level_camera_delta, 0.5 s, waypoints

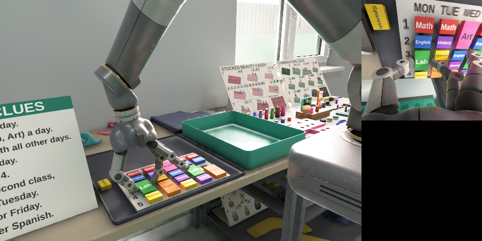R -110 343 588, 13 99 4, 84 -13 53, 39, tips 0 -32 176, 30 111 167, 0 30 178, -30 113 166. Base. Camera 387, -1 29 96, 100 3 0

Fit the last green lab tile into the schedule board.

R499467500501497500506t500498500i500505497m500503500r500503497 B500500500
